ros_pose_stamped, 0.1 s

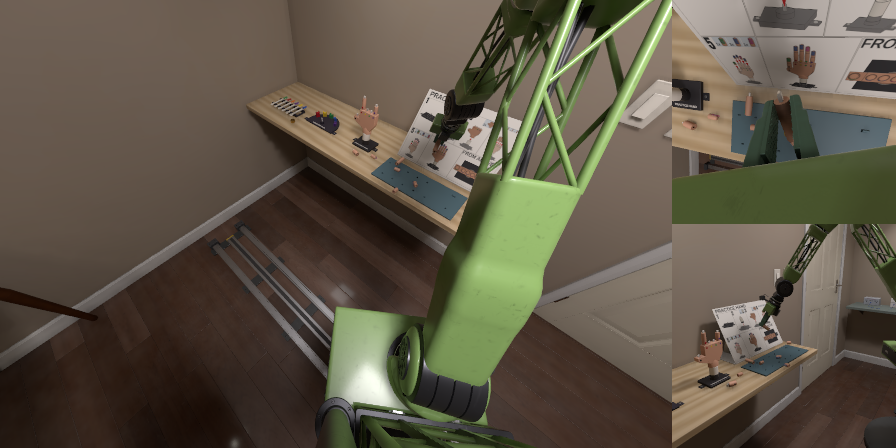R 859 -116 170, 49 -8 -87, -29 -95 -8, 17. Base. Camera 12 204 725, 57 7 -82, 12 -99 0
pose: {position: {x: 0.8593, y: -0.1163, z: 0.1700}, orientation: {x: -0.954, y: 0.154, z: -0.255, w: 0.001}}
gripper: {position: 0.0168}
base: {forward: 0.0000, left: 0.0000, turn_left: 0.000}

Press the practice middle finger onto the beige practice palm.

pose: {position: {x: 0.8776, y: -0.0873, z: 0.1922}, orientation: {x: -0.944, y: 0.102, z: -0.315, w: 0.018}}
gripper: {position: 0.0000}
base: {forward: 0.0001, left: 0.0001, turn_left: 0.000}
